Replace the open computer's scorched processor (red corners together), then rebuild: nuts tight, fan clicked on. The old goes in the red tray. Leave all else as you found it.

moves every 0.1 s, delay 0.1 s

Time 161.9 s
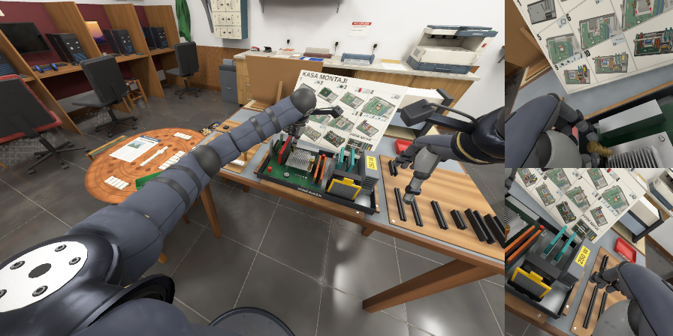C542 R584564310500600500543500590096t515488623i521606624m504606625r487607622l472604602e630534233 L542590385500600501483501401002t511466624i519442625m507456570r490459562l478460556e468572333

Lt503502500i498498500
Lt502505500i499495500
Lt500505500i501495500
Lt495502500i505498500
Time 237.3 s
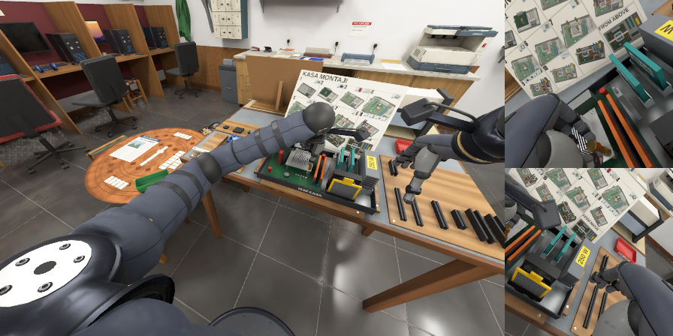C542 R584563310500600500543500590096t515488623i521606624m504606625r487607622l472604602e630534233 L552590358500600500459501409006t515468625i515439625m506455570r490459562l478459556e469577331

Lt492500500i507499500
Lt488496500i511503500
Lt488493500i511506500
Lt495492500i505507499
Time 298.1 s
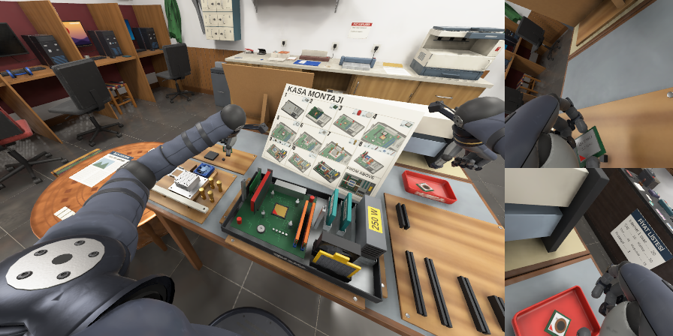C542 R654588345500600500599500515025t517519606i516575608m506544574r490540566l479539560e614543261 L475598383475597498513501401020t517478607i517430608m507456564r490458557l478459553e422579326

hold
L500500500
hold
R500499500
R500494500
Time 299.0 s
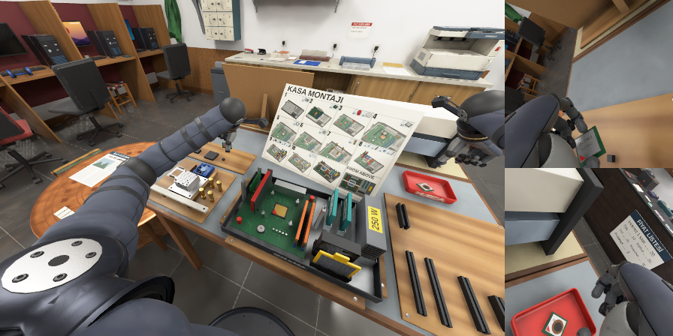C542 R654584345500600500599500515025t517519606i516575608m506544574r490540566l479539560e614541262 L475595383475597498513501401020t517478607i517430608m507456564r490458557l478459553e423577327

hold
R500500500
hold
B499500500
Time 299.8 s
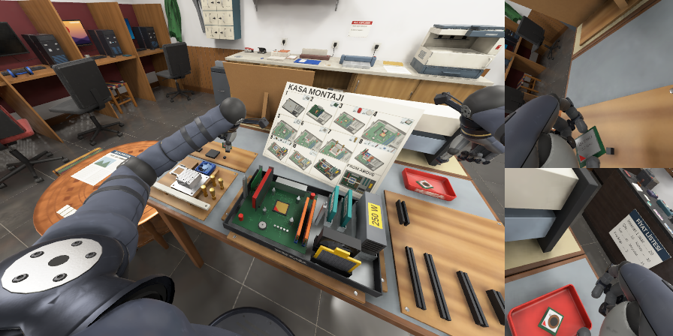C543 R654583345499600500599501515025t517519606i516575608m506544574r490540566l479539560e614540262 L475595382475597497513501401020t517478607i517430608m507456564r490458557l478459553e423577327

B447500501
B441500501
B438500501
B438500501
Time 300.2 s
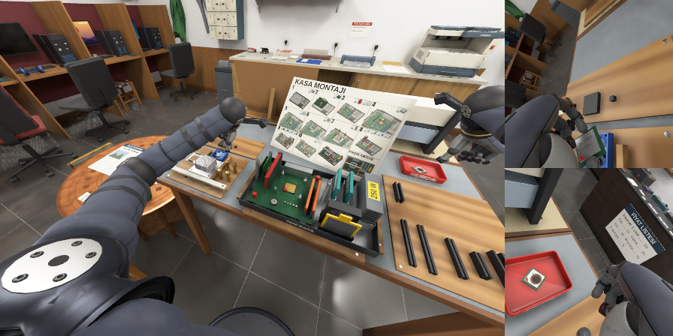C542 R654582345500600500599500515025t517519606i516575608m506544574r490540566l479539560e615540265 L475595383475597498513501401020t517478607i517430608m507456564r490458557l478459553e424577330

B441500501
B447500501
B456500501
B468500500
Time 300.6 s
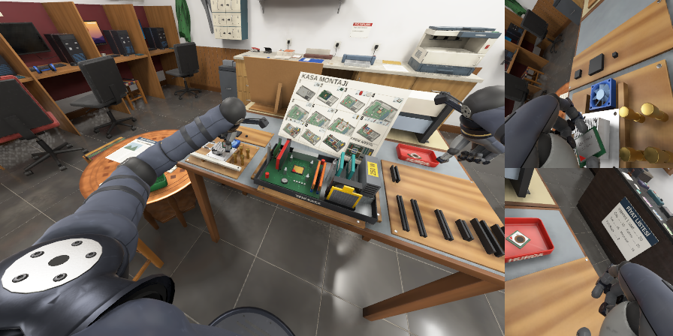C542 R654582346500600500599500515025t517519606i516575608m506544574r490540566l479539560e615540265 L475594383475597498513501401020t517478607i517430608m507456564r490458557l478459553e424577329

B482500500
hold
hold
hold
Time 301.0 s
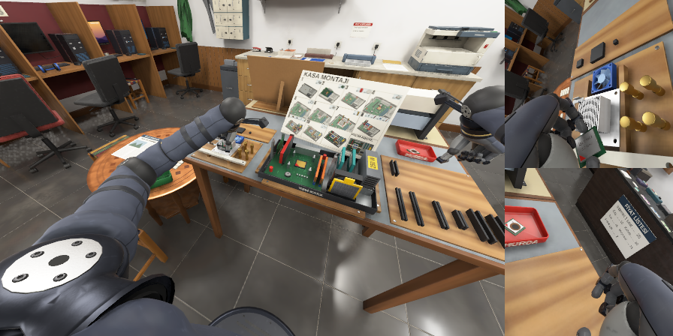C542 R654582345500600500599500515025t517519606i516575608m506544574r490540566l479539560e614540262 L475595383475597498513501401020t517478607i517430608m507456564r490458557l478459553e423577327

Lt498498499i501506498
hold
hold
hold
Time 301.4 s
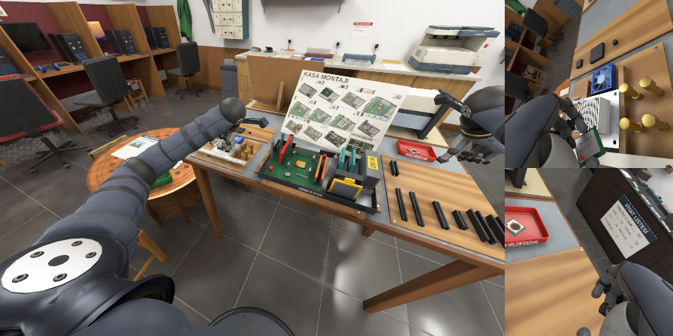C542 R654582345500600500599500515025t517519606i516575608m506544574r490540566l479539560e614540262 L475595383475597498513501401020t516478607i517430608m507456564r490458557l478459553e423577327

hold
hold
L507489498500502499500
L516479497500504498500
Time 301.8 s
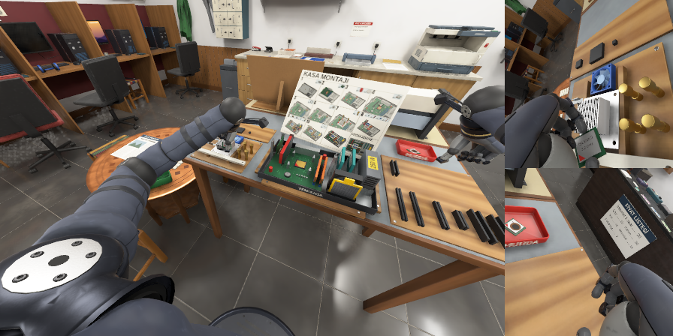C542 R654582345500600500599500515025t517519606i516575608m506544574r490540566l479539560e614540262 L476594383475597498513501401020t516478607i517430608m507456564r490458557l478459553e423577327

L530477495500506497500
L541480493500509496500
L548484491500511496500
L549488491500511495500
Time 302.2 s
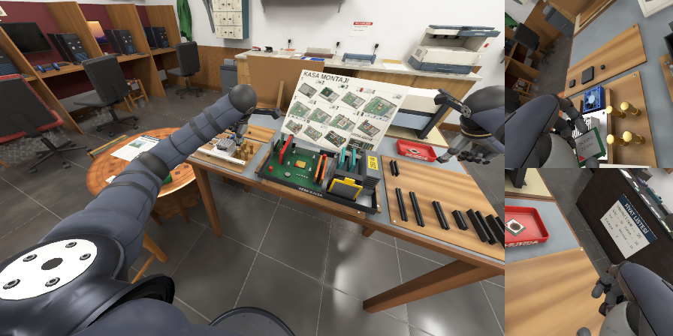C542 R654582345500600500599500515025t517519606i516575608m506544574r490540566l479539560e614540262 L490585381480598500502501400020t516478607i517430608m507456564r490458557l478459553e431575330

L550493491499511495500
L551496491499512495500e531497505
L551499491499512494500
L550501491499511494500
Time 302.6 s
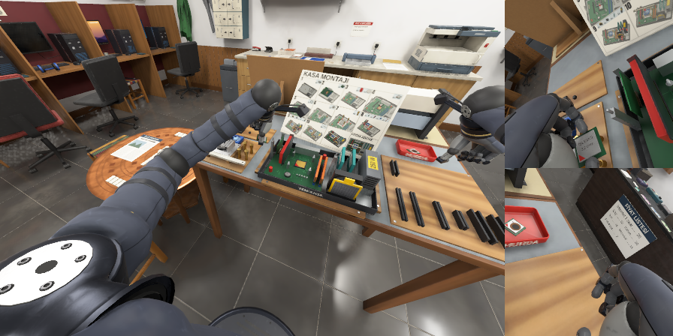C542 R654582345500600500599500515025t517519606i516575608m506544574r490540566l479539560e614540262 L512582377487599502485500401020t516478607i517430608m507456564r490458557l478459553e445574333

L550505492499511495500
L550508492499511495500
L549513492499511494500
L545519492499511495500
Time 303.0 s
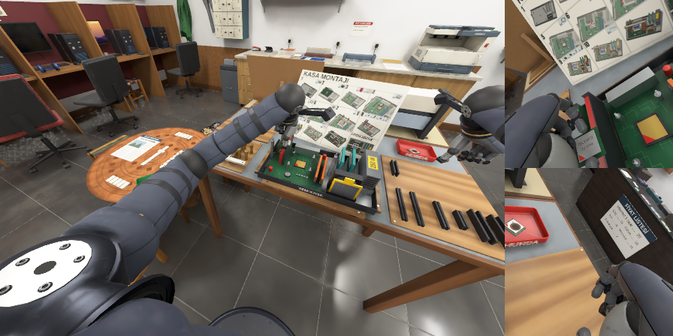C542 R654582345500600500599500515025t517519606i516575608m506544574r490540566l479539560e614540262 L534585373495600501469500405020t516478607i517430608m507456564r490458557l478459553e458575333

L535526494499508496500
L525531496499506497500
L513529498e500512495
L503523499t501498499
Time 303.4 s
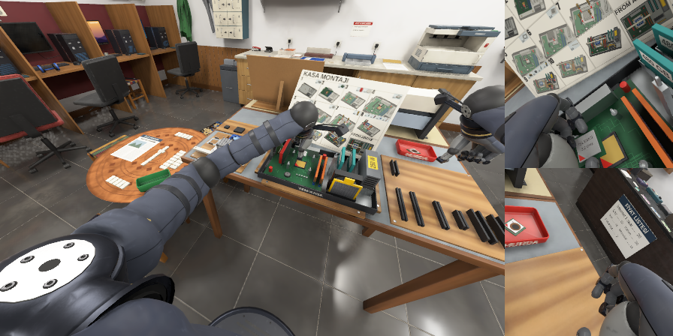C542 R654582345500600500599500515025t517519606i516575608m506544574r490540566l479539560e614540262 L548597371499600500458500409020t516478607i517430608m507456564r490458557l478459553e466580330

L499519500
L499517500
L500510500
hold
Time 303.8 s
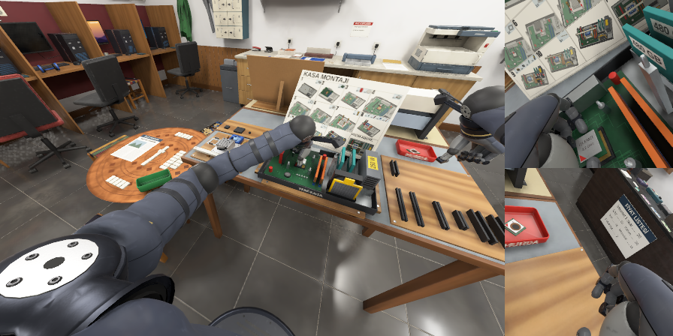C542 R654582345500600500599500515025t517519606i516575608m506544574r490540566l479539560e614540262 L549605371500600500458500409020t517478607i517431608m507456564r490458557l478459553e465584329

hold
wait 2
L500503499500501500500
L500506498500503500500
hold
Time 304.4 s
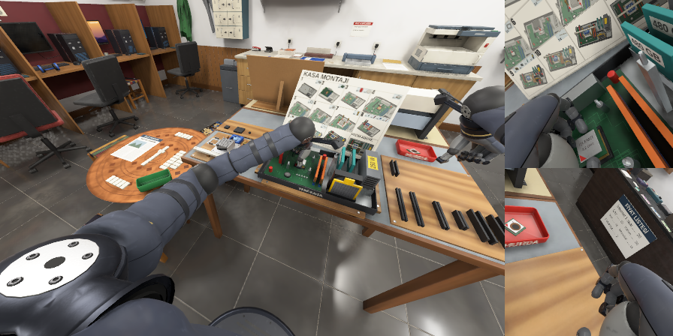C542 R654582345500600500599500515025t517519606i516575608m506544574r490540566l479539560e614540262 L549605371500600500458500409020t517478607i517431608m507456564r490458557l478459553e465585329

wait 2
L501500500
L500501500t499497498i501505498
L500502500
L499502501
